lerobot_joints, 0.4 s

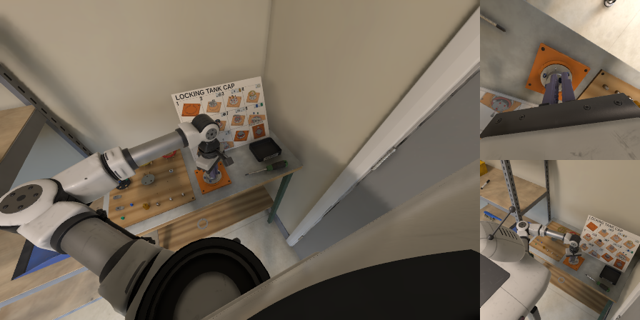R joints -49 93 90 125 87 89 63, 621 -91 871, 0 1 -100, -65 76 1, 8. Torso joints 603. Base. Camera 240 -32 1390, 59 -27 -76, -41 -91 0
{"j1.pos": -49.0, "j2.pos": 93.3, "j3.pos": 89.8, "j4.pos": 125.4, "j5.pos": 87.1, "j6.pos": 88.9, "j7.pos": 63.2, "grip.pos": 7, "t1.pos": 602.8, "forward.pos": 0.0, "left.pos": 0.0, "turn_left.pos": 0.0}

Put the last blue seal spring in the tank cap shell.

{"j1.pos": -46.9, "j2.pos": 92.2, "j3.pos": 92.0, "j4.pos": 125.2, "j5.pos": 89.2, "j6.pos": 87.5, "j7.pos": 61.3, "grip.pos": 0, "t1.pos": 602.8, "forward.pos": 0.0, "left.pos": 0.0, "turn_left.pos": 0.0}
